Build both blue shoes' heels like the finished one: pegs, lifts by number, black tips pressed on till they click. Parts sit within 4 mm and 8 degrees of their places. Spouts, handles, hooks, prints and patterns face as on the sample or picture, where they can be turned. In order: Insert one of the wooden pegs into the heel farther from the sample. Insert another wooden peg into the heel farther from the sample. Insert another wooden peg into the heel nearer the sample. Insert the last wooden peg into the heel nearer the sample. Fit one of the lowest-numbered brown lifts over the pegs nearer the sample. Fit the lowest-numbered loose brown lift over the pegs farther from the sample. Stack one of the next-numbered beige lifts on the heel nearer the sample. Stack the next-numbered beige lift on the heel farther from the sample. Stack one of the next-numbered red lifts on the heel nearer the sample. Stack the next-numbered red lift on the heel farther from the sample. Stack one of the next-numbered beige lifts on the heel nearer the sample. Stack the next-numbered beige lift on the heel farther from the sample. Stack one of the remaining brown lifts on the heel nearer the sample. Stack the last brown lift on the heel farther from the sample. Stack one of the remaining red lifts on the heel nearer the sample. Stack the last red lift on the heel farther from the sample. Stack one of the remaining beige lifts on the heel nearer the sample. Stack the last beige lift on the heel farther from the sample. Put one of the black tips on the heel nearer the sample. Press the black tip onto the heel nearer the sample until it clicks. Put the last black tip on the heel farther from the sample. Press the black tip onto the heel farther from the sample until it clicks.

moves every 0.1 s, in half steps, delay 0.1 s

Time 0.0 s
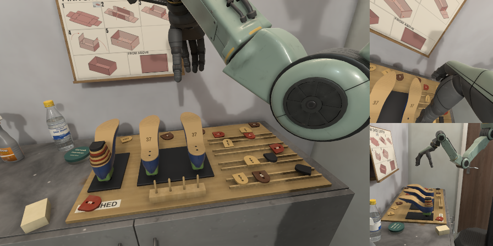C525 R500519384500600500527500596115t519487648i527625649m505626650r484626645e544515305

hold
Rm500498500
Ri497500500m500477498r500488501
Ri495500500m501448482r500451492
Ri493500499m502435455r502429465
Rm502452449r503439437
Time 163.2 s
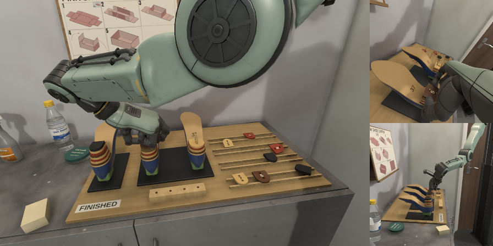C525 R470569367497596528600500510023t523527629i523583631m508554575r486552568e514497302

R501512498
R501510498500498500500
R500506500500498500500
hold
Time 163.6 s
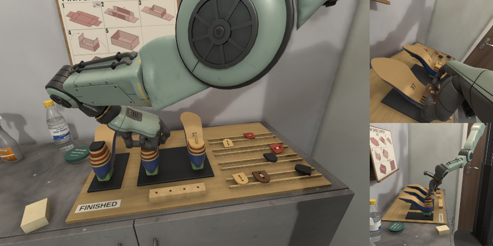C525 R470571367496596528599500512023t523527630i523583631m508554575r486552568e514497302

hold
R500500500t500505498i500495498
R500496500t499500500i500499500
R500488500t500499500i500501500
R504478500
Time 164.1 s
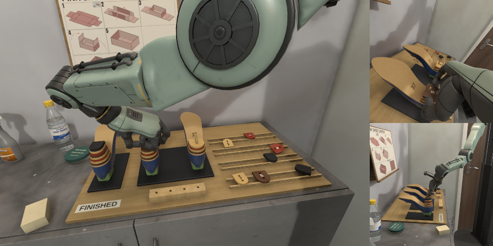C525 R470571367496596528599500513023t523527630i523583631m508554575r486552568e515497302

R518466499502500501500t500498500i500502500
R534460498503498503500t500496500i499505500m500499505r500498504
R555468495t498494504i498508503m500499507r500499506
R572478491504498502500t496493507i498509506m500500507r500499506
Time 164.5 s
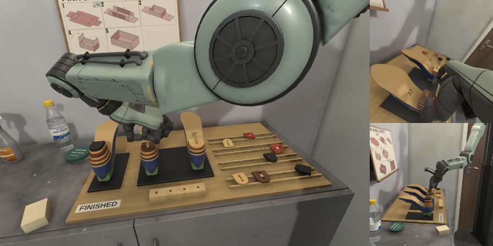C525 R473564367495596529599502513026t522525630i523585631m508554576r486551568e521502299

R584490490504498500500t496496505m500500507r500499507
R593498490504498500500i499502503m500500506
R596504492504500500500m500499506r500498505
R596506492505500498500
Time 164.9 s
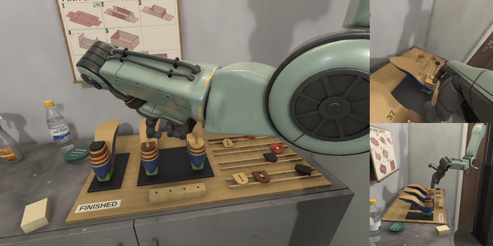C525 R488561365493595531599502515036t519518635i521594637m508554584r486550576e538512292

R595510491t502500500
R595516491503502499500
R593520490
R591522489503502497500
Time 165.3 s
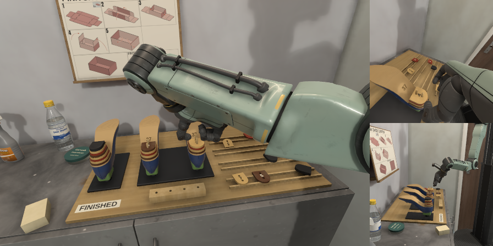C525 R512564363493594533599502515035t520519635i520594637m508553589r486548580e555518283

R591524489503502497500
R589528488
R586534489503502499500
R584540490503504497500
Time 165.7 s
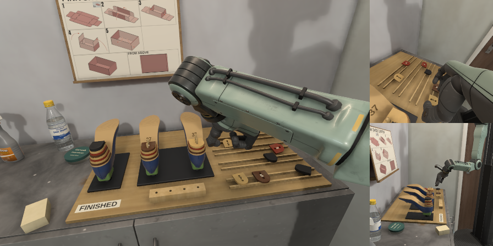C525 R530568361494594534599502514035t520519635i520594637m508553589r486548580e568520273

R578548492
R571556493
R556558493
R537556495503502499500
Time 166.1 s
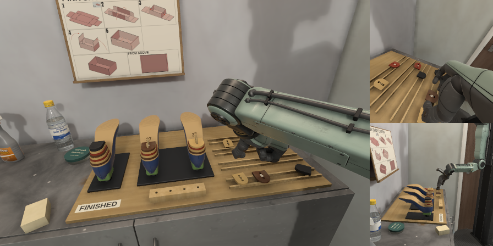C525 R550579359495593536599501513035t520519635i520594637m508553589r486548580e577519263

R520548496
R507534499
R502518501
R500506500
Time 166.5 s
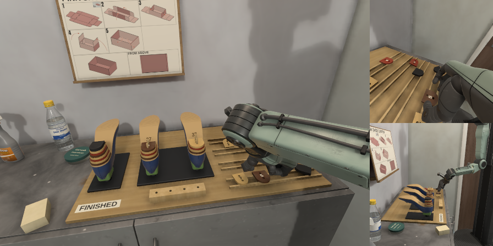C525 R556590358495593537599500512035t520519635i520594637m508553589r486548580e578519261

hold
hold
hold
R500522500t501502496i501498496
R502542501502500501500t502505493i502495493
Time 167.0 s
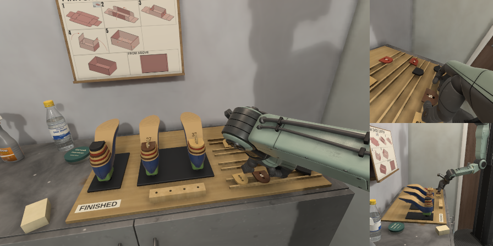C525 R556591358495593537599500512035t520519635i520594637m508553589r486548580e578519262

R502536501
R500518500t501504497i501496497
R500506500t500503500i500496500
R500502500t500502500i500495500
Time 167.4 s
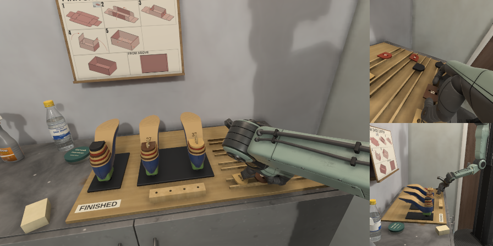C525 R556598358495593538599500512028t522524629i522588630m508553589r486548580e577519263

Rt500502500i500495500
Rt500502500i500495500
Rt500505500i500495500
Rt500501499i500499499
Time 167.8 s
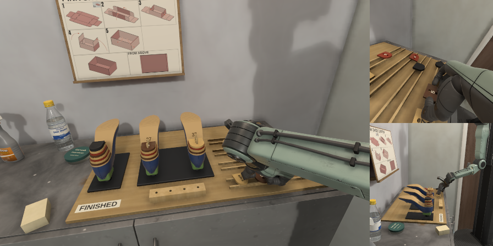C525 R556598358495593538599500512023t522526629i523583630m508553589r486548580e577519263

R500496500t501504498i501497498m500500498r500501498
R497472501t501505498i501496498m500500496r500500496
R489440504t501506499i501494499
R470418508500502500500t500504499m500500496r500500496
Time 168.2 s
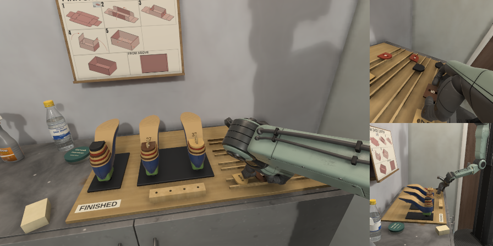C525 R556595358495593538599500512022t523527629i523584630m508553587r486549578e577519262

R448410513t500505498i501493498m500500496r500500497
R422420521500502500500t500506498i501492497m500500496r500500497
R401432529498504499500t499507498m500500496r500501497
R390440533498504499500t499508497i501490496m500500496r500501497
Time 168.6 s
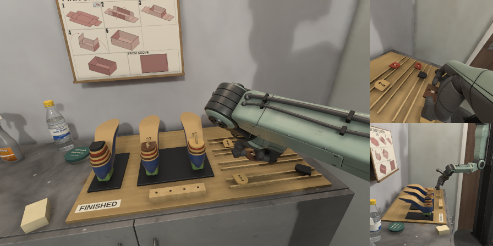C525 R545577361495592538599501511022t523527629i523583631m508553582r486548573e574520267

R388446532500504500500t500509497r500501497
R394452530m500500497r500501497
R404460526500502500500m500501497
R419476522t500508497i501491496r500501498
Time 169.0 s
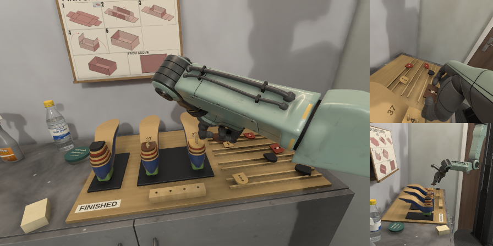C525 R521565368497592538600500508022t522527629i523583631m508553578r486550570e557518283

R434490518499502502500t500505498i501494497r500502498
R460506510t500504498
R482514505i501494498r500501500
R497510501t500505498
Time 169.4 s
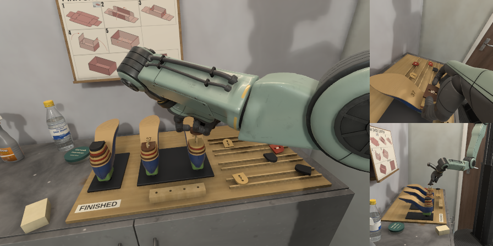C525 R507563371498592538600500506022t522527629i523583631m508554576r486552567e545514291

R500502500t500504498
Rm500500501
hold
hold
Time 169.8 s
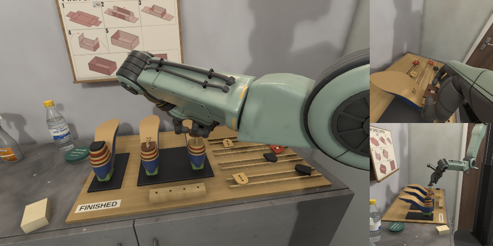C525 R506564371498592538600500506022t523527629i523583631m508554576r486552568e545514291

R500502500500498500500
R502508501504498500500
R502510501507498499500
R501512498
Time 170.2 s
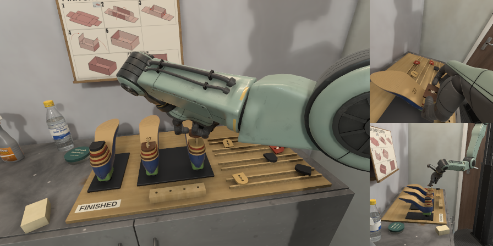C525 R506565372497592539600500507022t523527629i523583631m508554577r486552568e545515290

R501512498
R500512500
R500510500500498500500
R500510500500496500500
